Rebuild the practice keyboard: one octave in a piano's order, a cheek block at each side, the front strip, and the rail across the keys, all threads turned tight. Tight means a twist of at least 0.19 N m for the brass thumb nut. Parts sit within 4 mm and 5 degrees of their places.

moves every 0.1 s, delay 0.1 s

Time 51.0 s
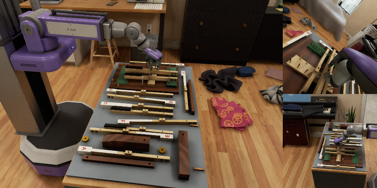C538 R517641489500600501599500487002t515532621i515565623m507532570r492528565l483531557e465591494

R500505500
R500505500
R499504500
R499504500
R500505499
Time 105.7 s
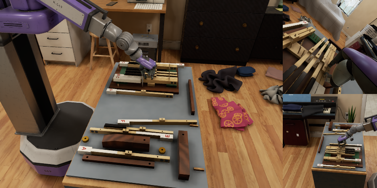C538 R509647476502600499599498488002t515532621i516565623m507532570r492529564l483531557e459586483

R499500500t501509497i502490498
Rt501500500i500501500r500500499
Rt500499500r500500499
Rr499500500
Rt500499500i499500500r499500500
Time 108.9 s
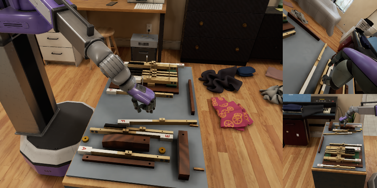C538 R503637397501600501599499488014t515525622i515571623m506536587r491531579l482532570e458580414

R497519494
R499514499
R499509501
hold
hold
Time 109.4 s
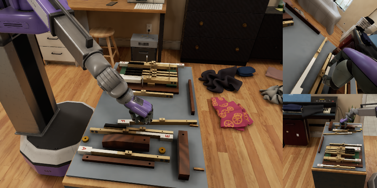C538 R501646393501600500599499488014t515525622i515571623m506536587r491531579l482532570e457587410

hold
R500505501500500501500
R499511501
R499512501
R499509501
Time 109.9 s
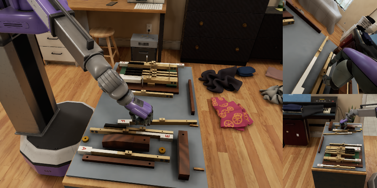C538 R501649393500600500599500488014t515525622i515571623m506536587r491531579l482532570e457589410

R500508501
R500508501
R500507500
R500504500
hold
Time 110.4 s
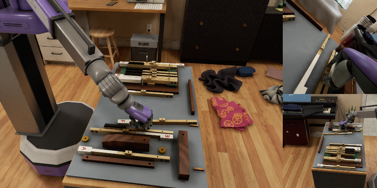C538 R501654393500600500599500488014t515525622i515571623m506536587r491531579l482532570e458594410

hold
hold
R499500500t500503500i500498500
R499501500t500505500i500497500
Ri500496500
Rt500504500i500496500
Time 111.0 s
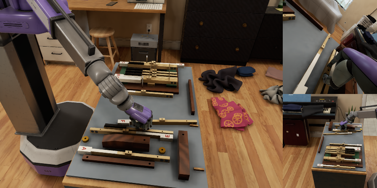C538 R501654393500600500599500488010t516527622i516568623m506536587r491531579l482532570e457594410

Rt499504500i500496500
Rt500502499r500500499
Rt500510497i501489498m500499497r500499497l501499498
Rt502517494i503481496m500498496r500499496l501499496
Rt502519493i503479494m500498496r500499496l502499496
Rt502520493i503478494m500498496r500499496l502499496
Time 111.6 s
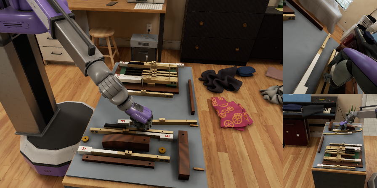C538 R501654393500600500599500488004t515531621i516564623m506535584r491530576l482531567e458594410

Rm500498496r500499496l502500496
Rm500499496r500499496l501499496
R500499501m501499496r500499496l501499496
R499496501m501499496r500499496l500499496
R499490500m500499496r500499496
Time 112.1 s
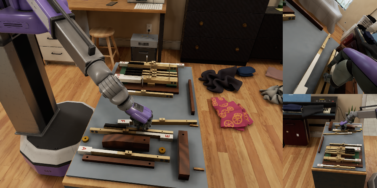C538 R501654393500600500599500488003t515531622i515564622m507533578r491529571l484530561e458594410

R500481500i503480494m500499496r500499496
R500473500t502520493i503482495m500500496r500500496l500501499
R499467501t502519493r500500496
R500463501t502520492m500500497l500501499
R502463504t502521492i503480494m500500497r500500497
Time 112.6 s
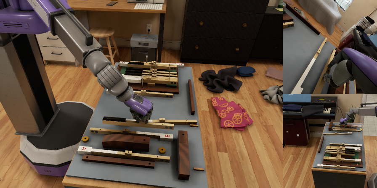C538 R501642393500600500599500488002t515531622i516564622m507532572r492528567l483531557e457585411

R506467509
R512475520i503479494r500501497
R518482531500500501500
R523490542500500502500
R527495551500500502500
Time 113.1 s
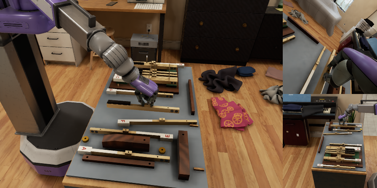C538 R507629403499600500599501488002t515531622i515564622m507532569r492529564l483531556e461572418

R527499557501500502500
R525499561501500502500
R521499561501500502500
R519499562500500502500
R516500563500500502500
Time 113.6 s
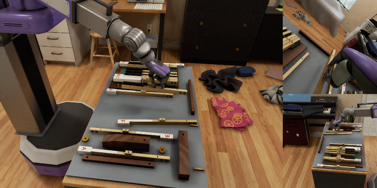C538 R520628434494600501599506488002t515531622i515564622m507532569r492529564l483531556e473570443

R513499563501500502500
R510499564501499503500
R507499564501499503500
R503499563501500502500
R500499563501500502500
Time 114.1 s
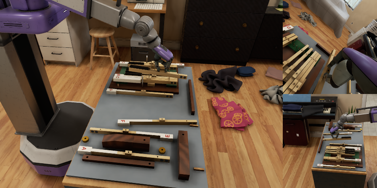C538 R525628468489599501599511488002t515531622i515564622m507532569r492529564l483531556e480569472

R497499564501500502500
R494500562501500502500
R493503555501500502500
R493506545501500502500
R494510532
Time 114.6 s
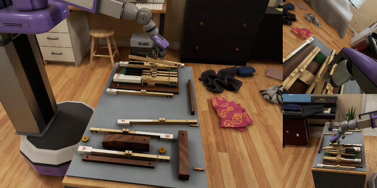C538 R523629499485599501598515488002t515531622i515564622m507532569r492529564l483531556e479568499

R495512520501500501500
R497511508
R499508502
hold
hold
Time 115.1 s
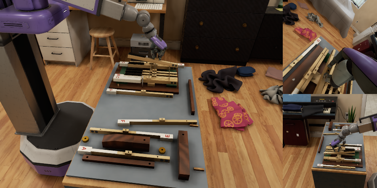C538 R522635507484599502598516488002t515531622i515564622m507532569r492529564l483531556e478573507

hold
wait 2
R499499498
hold
Rt504520492
hold
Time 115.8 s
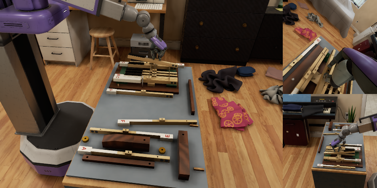C538 R522635506484599502598516488002t515531622i515564622m507532569r492529564l483531556e478573506

hold
R499500499
R498501499
R498502499
R499503499500501499500
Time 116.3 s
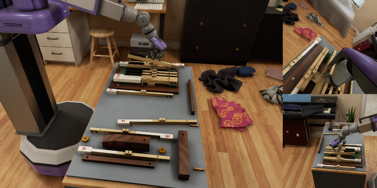C538 R521636506484599502598516488002t517531621i515564623m507532569r492529564l483531556e478573506

R499504499t501520493
R499504499
R498504500499500498500
R497505500499500496500
R496505500499500494500
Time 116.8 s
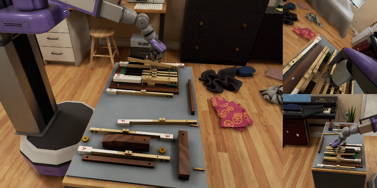C538 R521638506486599501598514487002t516531622i515564623m507532569r492529564l483531556e477576506

R500499499500500501500
hold
hold
hold
hold
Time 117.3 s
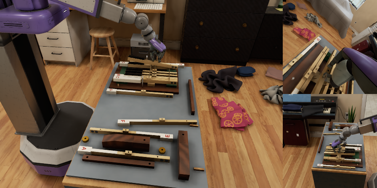C538 R521638506486599501598514487002t516531622i515564622m507532569r492529564l483531556e476576507

hold
R499497500t501521492
R499495500
R499493500
R500493499
hold
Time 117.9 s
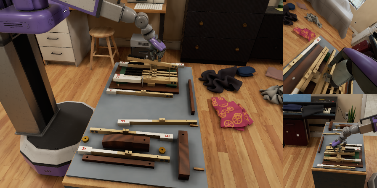C538 R521636506486599501598514487002t515531622i515564622m507532569r492529564l483531556e476574507

hold
hold
hold
R500500499501499502500
R500502499501498503500
R500504499
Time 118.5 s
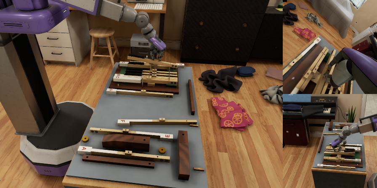C538 R521636506485599501598515488002t515531622i515564622m507532569r492529564l483531556e477574506

R499504500500500499500
R498504500500500498500
R497504500499500496500
R497504499499500494500
R496505500499500493500
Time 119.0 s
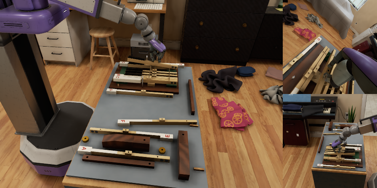C538 R521639506488599501599512488002t515531622i515564622m507532569r492529564l483531556e476576506

R496505500500500493500
R496504500500500494500
R497504499499500494500
R498504500499500496500
R498505500
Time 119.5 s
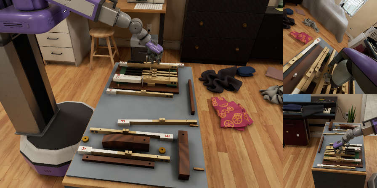C538 R520641506499600499599501488002t515531622i515564622m507532569r492529564l483531556e470580507

R499505499
R500504499
R500504500
R499504500
R499505499
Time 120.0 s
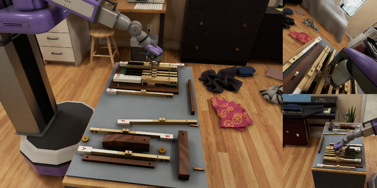C538 R520644506499600499599500488002t515531622i515564622m507532569r492529564l483531556e469583507

R499505499
R500505499
R500504500
R499503500
R499501499
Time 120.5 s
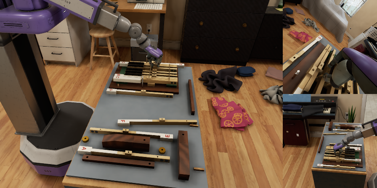C538 R520647506499600499599501488002t515531622i515564622m507532569r492529564l483531556e469586507

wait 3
Rt501511497i502489498r500500499
Rt500501500i500501500r500500501l501500500
Rt500499500r499500500l499500500
Rr500500499l499500500
Rt500499500i499500500r500500499l500500501
Rt500499500i500501500l501500500
Rt500494500i500505500m500500501r500500501l501500501
Rt500493500i500505500m500500503r500501507l500500506
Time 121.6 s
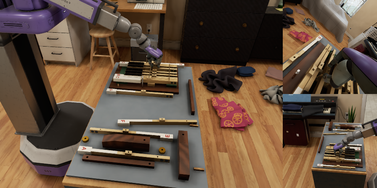C538 R520647506499600499599501488005t516530622i515567623m507532569r492529564l482531556e469586507

Ri500503500m499502510r500501506l500500507
Rt499495500m500501507l500501510
Rm499503511r500501503l500501505
Rr499501503l500502504
R500497500m500502507r499501503l500501502
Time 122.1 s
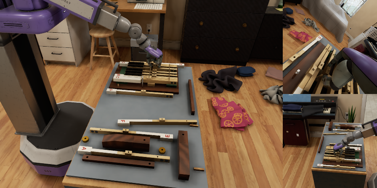C538 R520647506499600499599501488014t515523621i515571623m507533579r492530572l482531565e469586507

R499493500t500499501r499501503l500501502
R499487500t500501501m500501502r500501503l500500502
R500481501500499500500t500503500
R503478507500494500500l500500502
R506477515500486499500r500500501l500500503
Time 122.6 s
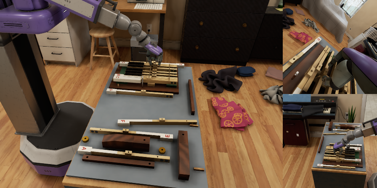C538 R520643506499600499599501489015t515523622i515571623m506536586r491532577l482532568e469582507

R508482526500476500500l500500502
R510488537501466500500
R510494545501459500500
R507497548501454500500
R501499545501451500500
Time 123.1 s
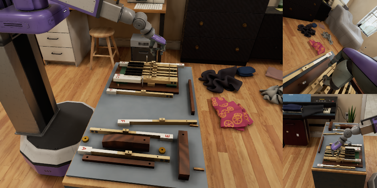C538 R524635522500600499593501536014t515524622i515571623m506536586r491532578l481532570e476576509

R495499541501450500500
R491499535502451500500
R487500529502451501500
R485500520501450501500
R484500513500450501500
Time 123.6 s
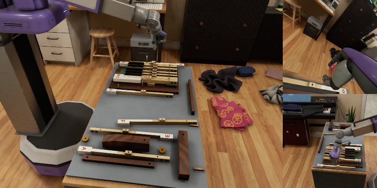C538 R522635542501600499532501595014t515524622i515571623m506536586r491532578l481532570e492576514

R485500505500451501500
R487499499501450501500
R491499492500451502500
R495500486499451502500
R500501481499452501500
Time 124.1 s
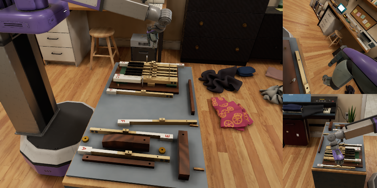C538 R515635544501600500446501584014t515524622i515571623m506536586r491532578l481532570e508577521

R506502478500454501500
R509506479499459501500
R509512483499468501500
R507517487499478501500
R505521492499487500500
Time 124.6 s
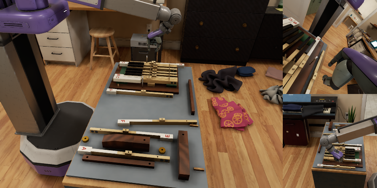C538 R518637535500600501403500524014t515524622i515571623m506536586r491532578l481532570e521580529

R502519496499494500500
R500514498
R499507499
R499503499
hold
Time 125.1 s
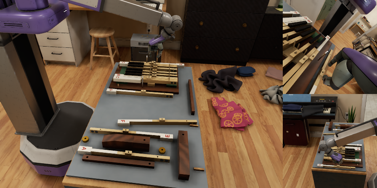C538 R519646533500600500401500512014t515524622i515571623m506536586r491532578l481532570e524588530

hold
hold
R498505498
R498511497
R498512498
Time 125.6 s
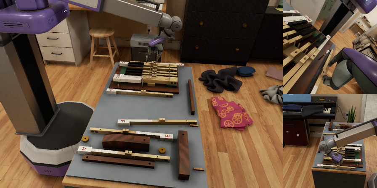C538 R519648533500600500401500512014t515524622i515571623m506536586r491532578l481532570e523589530

R499509499
R499508499
R499508499
R499506499
R499504499
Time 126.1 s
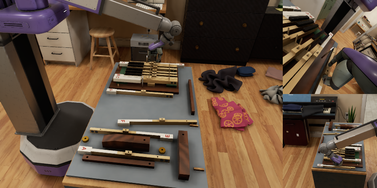C538 R519654532500600500401500512014t515524622i515571623m506536586r491532578l481532570e523594530

hold
hold
R500500500
Rt500502500i500498500
Rt500504500i500496500
R499500499i500496500
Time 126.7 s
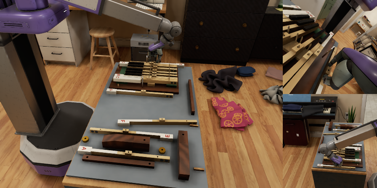C538 R519654532500600500401500512012t515526622i515570623m506536586r491532578l481532570e523595530

Ri500495500
Rt500504500i500499500
hold
Rt500504500i500501500
Rt500501500i500496500
Rt501508497i501487498m500499498r500499497l501500498
